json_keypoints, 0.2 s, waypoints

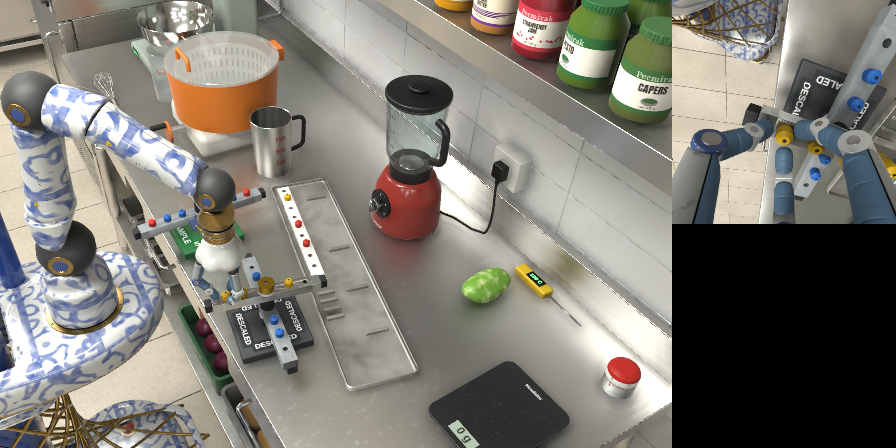R 303 -220 139, -1 0 -100, 94 -35 -1, 23, tips 0 -20 147, 17 10 147, -17 10 147. Base. Camera 27 -1113 1107, 38 65 -65, 87 -49 2
{"arm": {"points": [303.6, -219.8, 259.3, 282.7, -212.2, 139.4, 323.0, -227.3, 139.2], "thumb": [0.0, -19.7, 146.8], "index": [16.7, 10.1, 146.7], "middle": [-16.8, 9.7, 146.6]}, "base": [0.0, 0.0, 0.000]}

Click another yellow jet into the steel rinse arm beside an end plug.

{"arm": {"points": [303.6, -219.8, 267.1, 282.6, -212.1, 147.3, 323.1, -227.3, 147.0], "thumb": [0.0, -19.2, 146.8], "index": [17.0, 10.6, 146.7], "middle": [-16.2, 9.3, 146.6]}, "base": [0.0, -0.1, 0.000]}
